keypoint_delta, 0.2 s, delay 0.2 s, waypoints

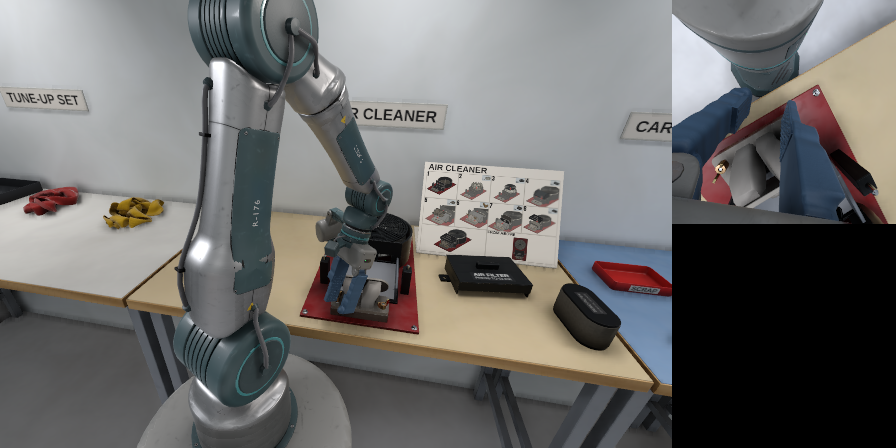R 3 466 557, -28 94 -19, -56 0 83, 40. Base. Camera 536, 1 45 89, 100 -2 0

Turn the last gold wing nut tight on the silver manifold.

R494500510495499500495498499 B500500500
